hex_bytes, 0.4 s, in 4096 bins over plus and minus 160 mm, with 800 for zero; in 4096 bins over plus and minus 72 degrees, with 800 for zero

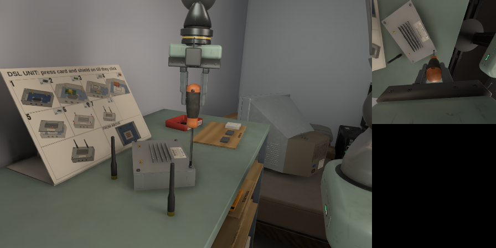R 21 104 566, 0 100 0, 99 0 -16, 31. Base. Camera 322, 1 28 96, 100 -4 0

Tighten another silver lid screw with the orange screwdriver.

8057F17C17FE7FDC38CD4800800800
